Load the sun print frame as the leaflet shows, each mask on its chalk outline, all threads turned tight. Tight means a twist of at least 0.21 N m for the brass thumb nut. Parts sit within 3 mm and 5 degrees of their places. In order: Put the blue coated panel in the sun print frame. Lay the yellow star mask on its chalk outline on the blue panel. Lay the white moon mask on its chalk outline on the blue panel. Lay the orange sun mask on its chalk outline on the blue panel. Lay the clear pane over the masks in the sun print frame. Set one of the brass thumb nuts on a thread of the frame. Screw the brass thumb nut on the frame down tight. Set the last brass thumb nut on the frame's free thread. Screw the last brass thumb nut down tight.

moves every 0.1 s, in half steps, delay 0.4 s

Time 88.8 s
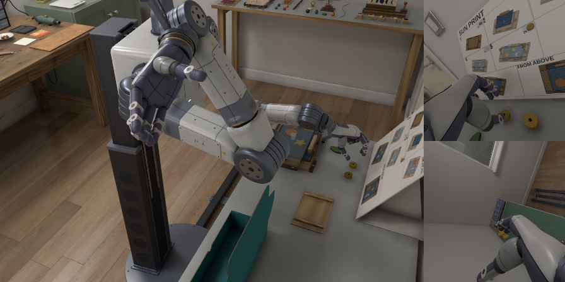C536 R483574374538495408423553465096t515488623i521606624m504606625r487607622l472604602e524636420 L622720523535593487406534490037t515479625i524427626m507427625r490460566l478461560e521704581

L506518500510500528500
L507518499513500531500
L507516499512500533500
L505518498512500533500
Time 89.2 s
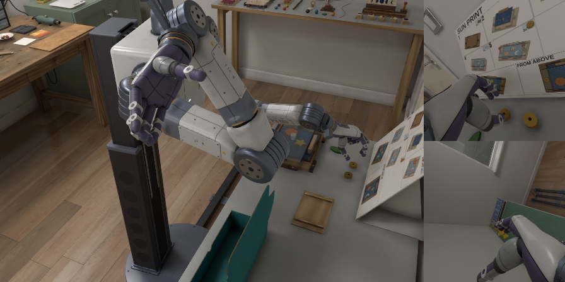C536 R483574374538495408423553465096t515488623i521606624m504606625r487607622l472604602e524636420 L622721523531594489405530491037t515479625i524427626m507427625r490460566l478461560e522704581

L503522499509500525500
L503526499506500516500
L500528500
L500524500
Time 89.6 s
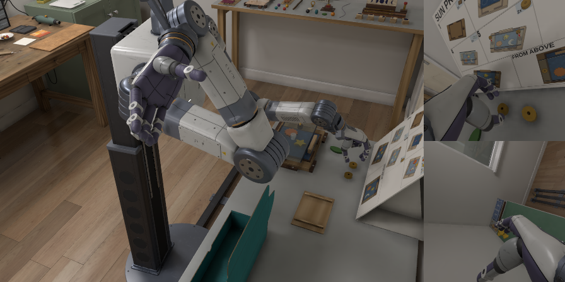C536 R483574374538495408423553465096t515488623i521606624m504606625r487607622l472604602e524636420 L622725523510599496401510492037t515479625i524427626m507427625r490460566l478461560e530701576

L500514500
hold
hold
Lt500493500i500506500m500505500
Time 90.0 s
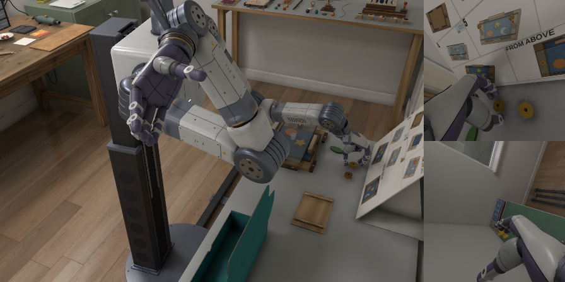C536 R483574374538495408423553465096t515488623i521606624m504606625r487607622l472604602e524636420 L622730523500600500400500492037t515479625i524427626m507427625r490460566l478461560e534699573

hold
Li500506500m500505500
Lt500495500i500507500m500505500
Lt500495500i500506500m500505500
Lt500498500i500502500m500505500
